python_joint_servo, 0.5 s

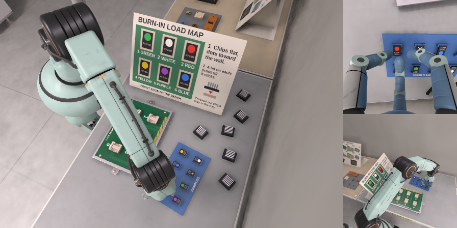R joints 37 39 78 7 56 -89, 457 -348 51, 0 2 -100, 66 75 1, 23, tips 0 -25 147, 21 12 146, 8 -4 131. Torso joints 253. Camera 548 -448 790, -18 44 -88, 95 31 -4
arm.servo_j([0.640, 0.681, 1.369, 0.126, 0.984, -1.560])
arm.gripper.move(0.023)
arm.move_thumb(0.000, -0.025, 0.147)
arm.move_index(0.021, 0.012, 0.146)
arm.move_middle(0.008, -0.004, 0.131)
torso.move(0.253)

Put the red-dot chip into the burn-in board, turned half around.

arm.servo_j([0.642, 0.703, 1.351, 0.127, 0.971, -1.553])
arm.move_thumb(0.000, -0.024, 0.147)
arm.move_index(0.022, 0.012, 0.146)
arm.move_middle(0.008, -0.005, 0.130)
